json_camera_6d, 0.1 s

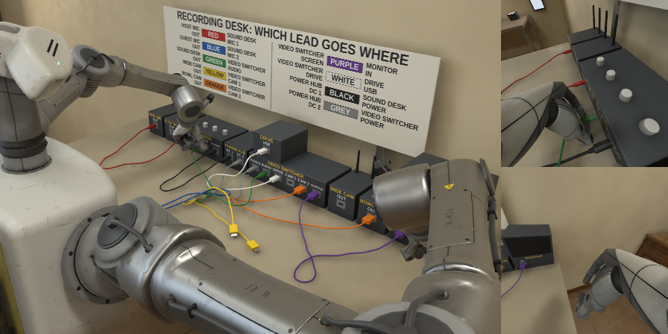R 299 148 849, -6 62 79, 99 -5 11, 10, tips 17 32 122, 18 69 124, 7 47 80, -11 43 71. L -170 -53 1676, 42 76 51, 73 6 -69, 0, tips 18 -40 122, 19 -62 123, 7 -49 68, -11 -46 61. Base. Camera 1609, 0 -89 -45
{"right": {"position": [0.299, 0.148, 0.849], "rotation": [-0.111, -0.786, 0.608, 0.992, -0.052, 0.114], "gripper": 0.010, "thumb": [0.017, 0.032, 0.122], "index": [0.018, 0.069, 0.124], "middle": [0.007, 0.047, 0.080], "ring": [-0.011, 0.043, 0.071]}, "left": {"position": [-0.170, -0.053, 1.676], "rotation": [0.549, -0.653, 0.522, 0.725, 0.061, -0.686], "gripper": 0.000, "thumb": [0.018, -0.040, 0.122], "index": [0.019, -0.062, 0.123], "middle": [0.007, -0.049, 0.068], "ring": [-0.011, -0.046, 0.061]}, "base": [0.000, 0.000, 0.000]}

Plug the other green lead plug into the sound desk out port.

{"right": {"position": [0.299, 0.148, 0.849], "rotation": [-0.111, -0.786, 0.608, 0.992, -0.053, 0.114], "gripper": 0.010, "thumb": [0.017, 0.032, 0.122], "index": [0.018, 0.069, 0.124], "middle": [0.007, 0.047, 0.080], "ring": [-0.011, 0.043, 0.072]}, "left": {"position": [-0.166, -0.055, 1.680], "rotation": [0.550, -0.653, 0.521, 0.724, 0.061, -0.687], "gripper": 0.000, "thumb": [0.020, -0.060, 0.113], "index": [0.023, -0.044, 0.113], "middle": [0.007, -0.048, 0.068], "ring": [-0.011, -0.045, 0.061]}, "base": [0.000, 0.000, 0.000]}
